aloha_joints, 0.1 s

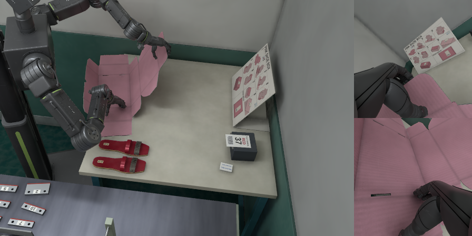R joints 31 42 -72 125 21 -68 42, 362 -60 818, -8 -5 -100, 81 58 -9, 81, tips 12 -12 103, 17 90 104, 3 90 104, -10 92 101, -24 89 85. L joints 107 14 -109 88 54 -65 87, 631 -11 1091, 25 0 -97, -97 1 -25, 53, tips 13 -6 104, 18 -72 105, 3 -72 105, -10 -73 102, -23 -74 92. Torso joints 758. Base. Camera 248 -1333 2045, 24 66 -71, 95 -29 6
[1.865, 0.253, -1.901, 1.542, 0.934, -1.134, 1.527, 0.66, 0.013, -0.006, 0.104, 0.018, -0.072, 0.105, 0.003, -0.072, 0.105, -0.010, -0.073, 0.102, -0.023, -0.074, 0.092, 0.548, 0.725, -1.263, 2.174, 0.369, -1.193, 0.741, 1.00, 0.012, -0.012, 0.103, 0.017, 0.090, 0.104, 0.003, 0.090, 0.104, -0.010, 0.092, 0.101, -0.024, 0.089, 0.085, 0.758, 0.000, 0.000, 0.000]

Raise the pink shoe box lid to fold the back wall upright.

[1.912, 0.313, -1.869, 1.690, 0.985, -1.205, 1.551, 0.54, 0.013, -0.011, 0.104, 0.018, -0.067, 0.105, 0.003, -0.067, 0.105, -0.010, -0.068, 0.102, -0.023, -0.073, 0.092, 0.552, 0.721, -1.266, 2.164, 0.385, -1.197, 0.734, 1.00, 0.013, -0.012, 0.103, 0.017, 0.090, 0.104, 0.003, 0.092, 0.105, -0.010, 0.092, 0.101, -0.024, 0.089, 0.085, 0.758, 0.000, 0.000, 0.000]
